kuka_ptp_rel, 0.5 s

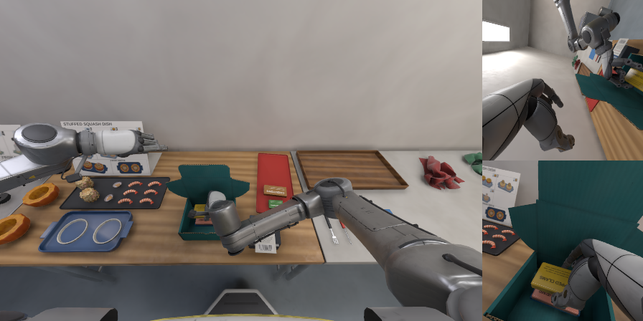R joints 53 19 -94 116 5 -84 127, 450 141 1008, 1 40 -91, 100 -4 -1, 33, tips 13 16 134, 16 82 135, 7 48 68, -11 46 60. L joints 12 88 -24 116 -35 29 67, 537 294 1260, 64 -26 -72, 5 95 -31, 41, tips 12 -12 134, 16 -90 136, 6 -47 80, -11 -44 72. Torso joints 925. Base. Head 0 46. Camera 136 3 1624, 70 0 -72, 0 -100 0

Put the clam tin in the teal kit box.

R: PTP_REL {A1 -2.81, A2 -0.13, A3 -2.26, A4 -4.67, A5 -3.62, A6 3.82, A7 1.77}
R: GRIP(17.9)
R: SET_thumb({thumb_x -1.0, thumb_y 1.1, thumb_z 0.0})
L: GRIP(41.0)
